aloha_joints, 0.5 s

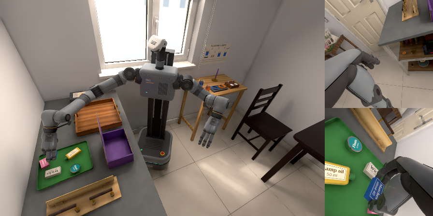R joints 36 58 -18 70 66 -60 -34, 690 -500 75, 14 -26 -96, 87 50 -1, 49, tips 17 15 123, 27 81 125, 6 81 124, -13 41 58. L joints 2 61 21 130 72 -88 10, 481 358 202, 0 0 -100, -94 34 0, 96, tips 17 13 122, 29 -106 123, 6 -107 125, -18 -107 121. Torso joints 565. Base. Camera 1098 133 860, -78 -6 -62, -14 99 9
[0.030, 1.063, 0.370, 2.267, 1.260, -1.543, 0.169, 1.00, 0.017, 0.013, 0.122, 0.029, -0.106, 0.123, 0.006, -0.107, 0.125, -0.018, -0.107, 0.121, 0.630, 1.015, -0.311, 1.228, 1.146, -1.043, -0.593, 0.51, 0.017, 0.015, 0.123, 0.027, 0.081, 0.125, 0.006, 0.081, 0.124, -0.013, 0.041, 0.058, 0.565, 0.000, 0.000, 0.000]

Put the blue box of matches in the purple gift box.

[0.028, 1.062, 0.372, 2.268, 1.260, -1.543, 0.169, 1.00, 0.017, 0.013, 0.122, 0.029, -0.106, 0.123, 0.006, -0.107, 0.125, -0.018, -0.107, 0.121, 0.607, 1.061, -0.277, 1.342, 1.156, -1.108, -0.528, 0.36, 0.017, 0.023, 0.122, 0.027, 0.076, 0.124, 0.006, 0.076, 0.123, -0.013, 0.043, 0.056, 0.565, 0.000, 0.000, 0.000]
